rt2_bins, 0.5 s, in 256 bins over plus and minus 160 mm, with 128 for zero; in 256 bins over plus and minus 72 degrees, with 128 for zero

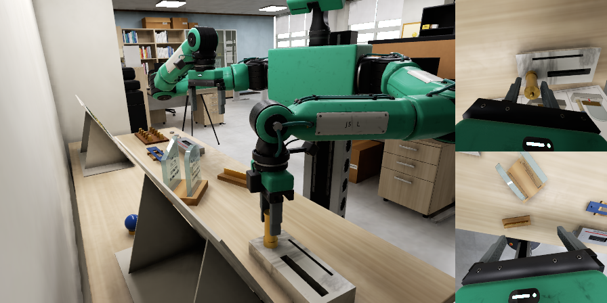R 461 -195 252, 0 0 -100, 0 -100 0, 110. L 697 180 88, 1 1 -100, 62 78 1, 42. Camera 1143 441 411, -73 -60 -31, -62 78 -4

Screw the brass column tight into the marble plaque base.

0 128 128 128 128 128 128 0 128 128 128 127 129 229 158
